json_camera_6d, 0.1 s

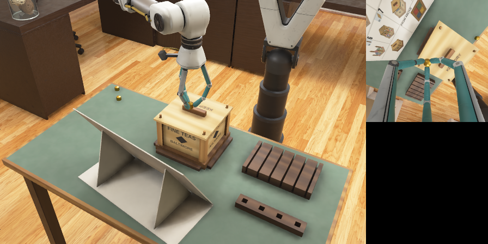R 23 -57 1119, 0 78 63, 52 -54 67, 16, tips 0 -14 199, 13 8 199, -12 7 198. Base. Camera 1691, 0 -78 -62
{"arm": {"position": [0.023, -0.057, 1.119], "rotation": [-0.857, -0.327, 0.399, 0.516, -0.536, 0.668], "gripper": 0.016, "thumb": [0.000, -0.014, 0.199], "index": [0.013, 0.008, 0.199], "middle": [-0.012, 0.007, 0.198]}, "base": [0.000, 0.000, 0.000]}

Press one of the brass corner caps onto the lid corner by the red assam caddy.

{"arm": {"position": [0.065, -0.029, 1.099], "rotation": [-0.857, -0.323, 0.402, 0.516, -0.535, 0.669], "gripper": 0.001, "thumb": [0.000, -0.003, 0.196], "index": [-0.003, -0.001, 0.193], "middle": [0.002, 0.001, 0.193]}, "base": [0.000, 0.000, 0.000]}
